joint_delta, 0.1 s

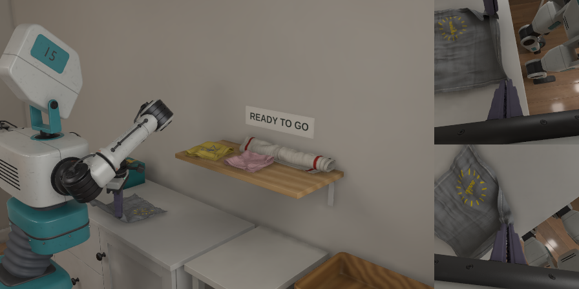R joints 121 3 -122 113 -72 45 148, 333 42 90, 4 14 -99, -77 -62 -12, 3. L joints 75 83 -85 126 -76 68 -53, 325 243 87, -4 -44 -90, -100 2 3, 2. Torso joints 307. Base. Camera -529 -1360 839, 68 68 -29, 71 -71 -1

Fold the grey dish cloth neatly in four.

R490488489509493482512502 L486503487509489494501502 B500500500
